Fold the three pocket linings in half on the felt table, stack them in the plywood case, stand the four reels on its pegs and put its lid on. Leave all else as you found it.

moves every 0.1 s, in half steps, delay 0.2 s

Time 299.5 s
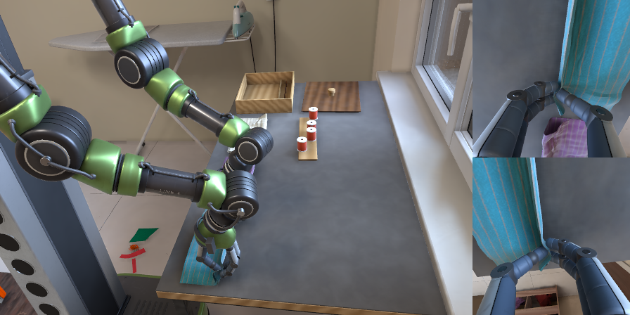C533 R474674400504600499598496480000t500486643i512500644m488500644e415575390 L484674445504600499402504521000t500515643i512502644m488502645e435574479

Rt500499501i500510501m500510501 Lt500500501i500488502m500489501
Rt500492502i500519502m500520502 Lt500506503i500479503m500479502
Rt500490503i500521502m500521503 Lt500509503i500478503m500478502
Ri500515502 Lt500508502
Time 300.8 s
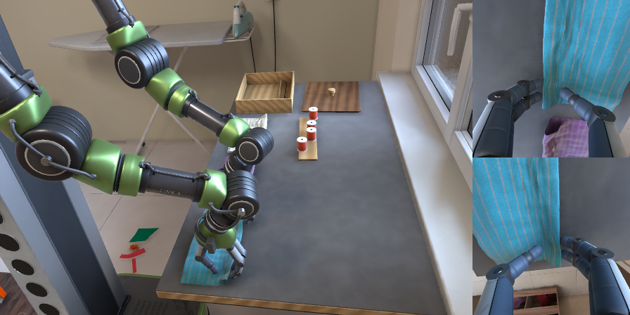C533 R475674400504600499598496480027t500477645i512521647m488521646e415575390 L484674445504600499402504521027t500522646i512479646m488479646e435574479

R501482497 L501480502500498500500
R504474494 L503474503
R509462485 L515460509
R514452478 L524452515
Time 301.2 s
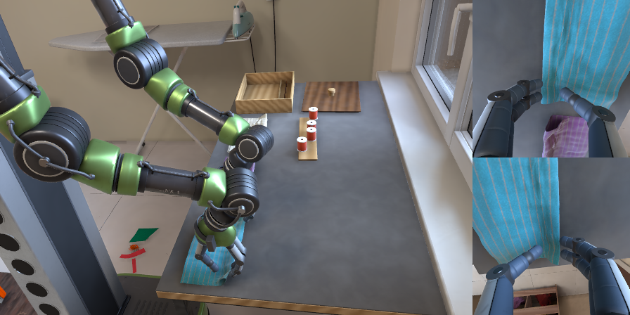C533 R475672400504600499598496480027t500477645i512521647m488521646e414575390 L484672445504600499402504520027t500522646i512479646m488479646e434574480

R515452476499500498500 L527452516499498498500
R514462476 L523462516
R508476483 L514476511
hold
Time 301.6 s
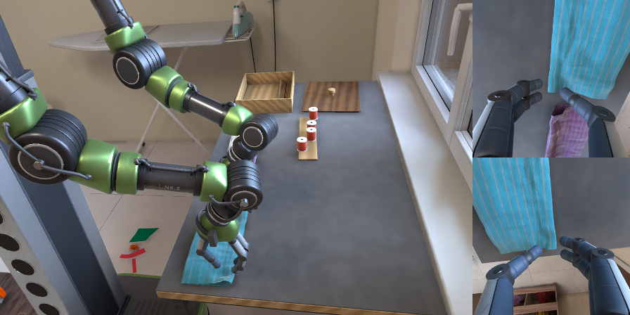C533 R477665396505600499598495480027t500477645i512521647m488521646e412576389 L488665447504600499402504519027t500522646i512479646m488479646e433575481

R501494497
hold
hold
hold
R499520503502498504500 L495520502501500502500
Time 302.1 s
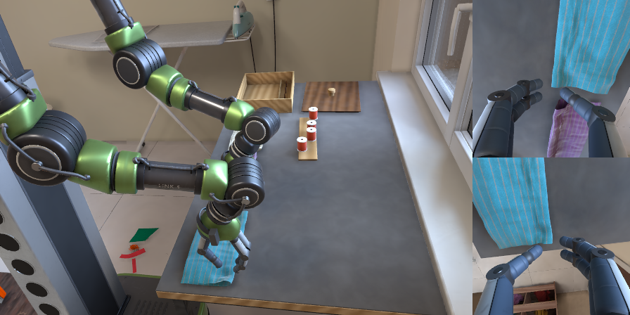C533 R478663395505600499598495480027t500477645i512521647m488521646e412576389 L489663448504600499402504519027t500522646i512479646m488479646e433575482

R500540504501498506500 L493540503502500505500
R500554504501498508500 L492556506
R498558505501498506500 L495558504502498505500
R497554503 L494554505
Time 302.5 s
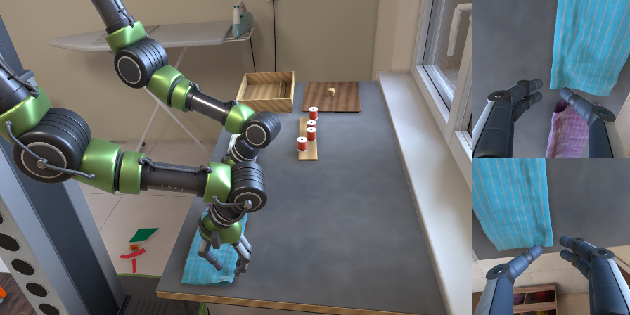C533 R478668396502600499598498481027t500477645i512521647m488521646e417574389 L489668448502600500402502519027t500522646i512479646m488479646e436574480

R497544503501498502500 L495544502
R496528502 L495528502
L496514502
hold
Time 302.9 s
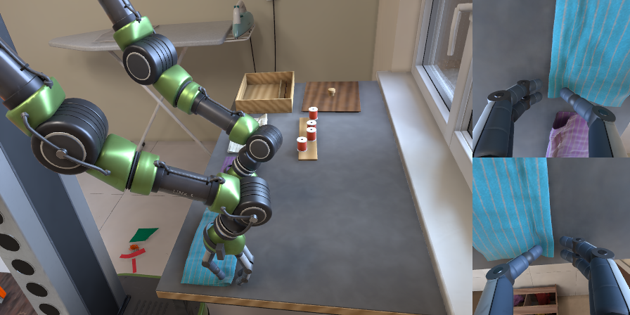C533 R478676396500600500598500482027t500478645i512521647m488521646e424571389 L488676449501600500402501518026t500522646i512479646m488479646e441571478

R498504501t500500501
Rt500500501
hold
hold
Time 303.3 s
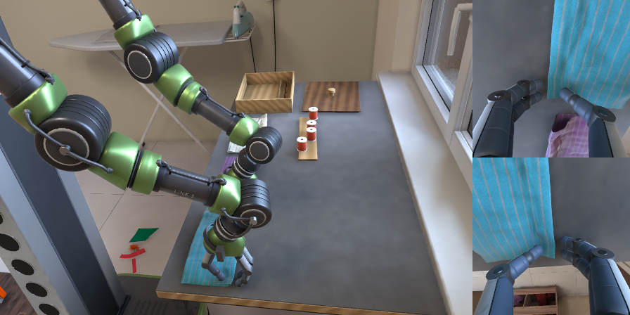C533 R478676396500600500598500482026t500478645i512521647m488521646e426570390 L488676449500600500402500518026t500522645i512479646m488479646e442570477

R492504501t500503501i500495500m500496500 L492506501t500496500i500504500m500504500
R486504502t500504500 L486506504
R484504503t500504500i500495500m500495500 L483506506t500496500i500504500m500504500
R484506503t500504500i500494500m500495500 L485506505t500496500i500505500m500504500
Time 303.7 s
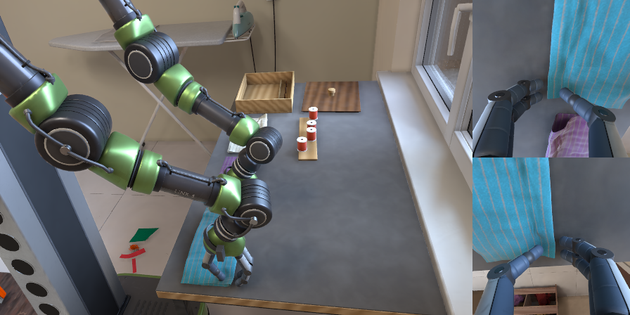C533 R477676396500600500598500482021t500481645i512518647m488519646e425571390 L487676449500600501402500518021t500519645i512481646m488481646e442571477

R486504504t500503501i500495500m500495500 L486504504t500497501m500504500
R486504504t500503501i500495500m500495500 L486504504t500498501i500505500m500504500
R486506502t500503501i500494500m500495500 L486504504t500498501i500505500m500505500
R486506502t500503501i500494500m500495500 L488504503t500498501i500505500
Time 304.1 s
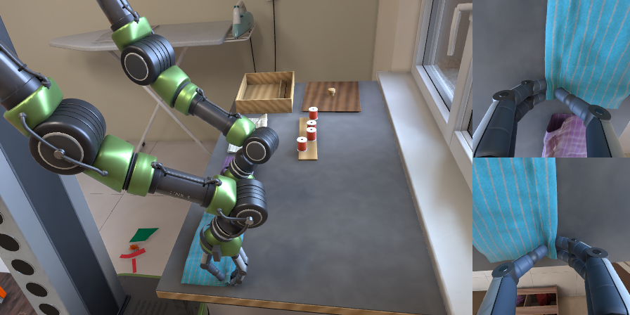C533 R476676397500600500598500482010t500487645i512514647m488514646e422572390 L486676449501600500402501518011t500513644i512485646m488486646e439572479

Rt500503501i500494500m500495500 L488506503t500498501i500505500m500505500
R488506503t500503501i500493499m500495500 L488506503t500498501i500505500m500505500
Rt500504500i500492499m500495500 Lt500497501i500506500m500506500
R490508502t500504500m500495500 Lt500497501m500507500
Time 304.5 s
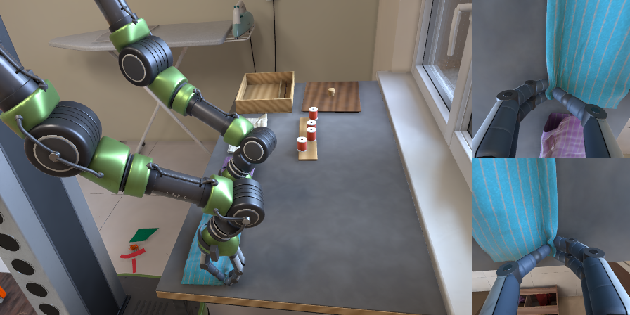C533 R475676397501600500598499482003t500490645i512512648m488509647e420573389 L485676449501600500402501518005t500510645i512488647m488487647e437573479

Rt500499500i500496499m500494499 Lt500501501i500507499m500508499
Ri500498499m500493499 Lt500501500i500508499m500509499
Rt500504499i500494498m500495498 Li500509498m500510498
Rt500512495i500488495m500491495 Li500509498
